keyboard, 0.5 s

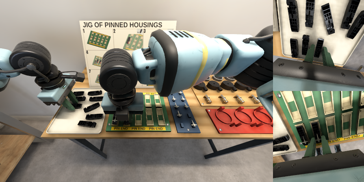R -37 323 159, 0 100 0, 100 0 0, 18. L -270 334 229, 0 100 0, 0 0 -100, 25. Base. Head 0 48. Camera 355, 0 74 67, 100 0 0

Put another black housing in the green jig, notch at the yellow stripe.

R> f1 s1 z6 L> x11
